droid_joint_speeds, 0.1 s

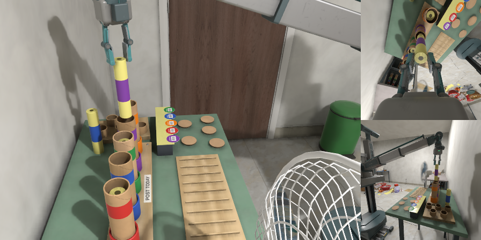R joints -2 107 271 271 0 -107 62, 1007 27 369, -1 0 -100, -87 -50 1, 31. Torso joints 579. Base. Camera 923 722 599, -8 -85 -51, -100 9 0

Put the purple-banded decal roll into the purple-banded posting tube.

[-0.01, -0.17, -0.023, -0.023, 0.00, 0.17, 0.00, 0.69, 0.000, 0.000, 0.000, 0.00]
